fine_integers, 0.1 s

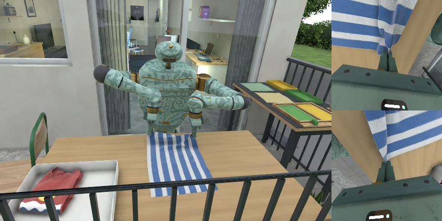R 432 -111 846, 20 -11 -97, 98 -1 20, 2. L 455 138 847, -3 4 -100, -100 1 3, 3. Base. Camera 1421 -103 1461, -90 7 -43, 6 100 4
43188,-11126,84557,20852,20467,986,188,45541,13777,84699,-22060,22280,821,250,0,0,0

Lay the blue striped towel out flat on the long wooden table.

41710,-11141,82808,20956,20598,724,27,44118,13761,83338,-22372,22627,1595,0,-14,-9,0
